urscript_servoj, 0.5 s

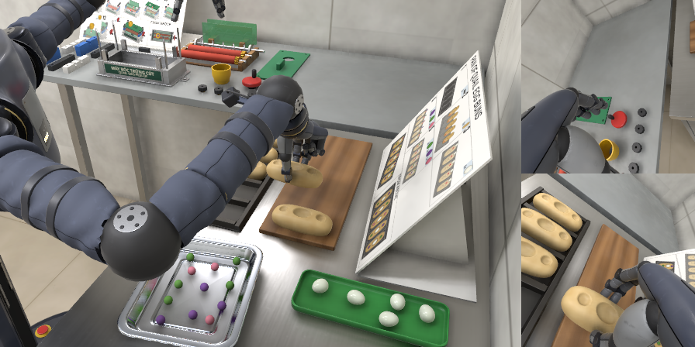R joints 86 54 -74 96 92 -66 -4, 582 -209 85, 0 0 -100, 70 71 0, 42, tips 15 18 124, 24 75 125, 6 75 125, -10 40 61, -21 40 55. L joints 105 60 -65 109 82 -99 46, 501 280 254, 0 0 -100, -100 0 0, 96, tips 15 12 123, 21 -106 124, 4 -106 125, -13 -107 122, -28 -104 102. Torso joints 629. Camera 291 -941 605, 24 79 -56, 96 -30 -1
servoj([1.5075, 0.9432, -1.2974, 1.6767, 1.6014, -1.1479, -0.0678]) # right
rq_move(144) # right
set_thumb([0.015, 0.018, 0.124]) # right
set_index([0.024, 0.075, 0.125]) # right
set_middle([0.006, 0.075, 0.125]) # right
set_ring([-0.010, 0.040, 0.061]) # right
set_little([-0.021, 0.040, 0.055]) # right
servoj([1.8408, 1.0444, -1.1349, 1.8978, 1.4288, -1.7323, 0.8023]) # left
rq_move(0) # left
set_thumb([0.015, 0.012, 0.123]) # left
set_index([0.021, -0.106, 0.124]) # left
set_middle([0.004, -0.106, 0.125]) # left
set_ring([-0.013, -0.107, 0.122]) # left
set_little([-0.028, -0.104, 0.102]) # left
set_torso([0.629])

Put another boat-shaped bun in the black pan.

servoj([1.5257, 1.0023, -1.3146, 2.0578, 1.5292, -1.1364, 0.1942]) # right
rq_move(187) # right
set_thumb([0.015, 0.023, 0.124]) # right
set_index([0.024, 0.073, 0.125]) # right
set_middle([0.006, 0.073, 0.125]) # right
set_ring([-0.010, 0.041, 0.059]) # right
set_little([-0.021, 0.040, 0.054]) # right
servoj([1.8403, 1.0444, -1.1351, 1.8990, 1.4282, -1.7317, 0.8032]) # left
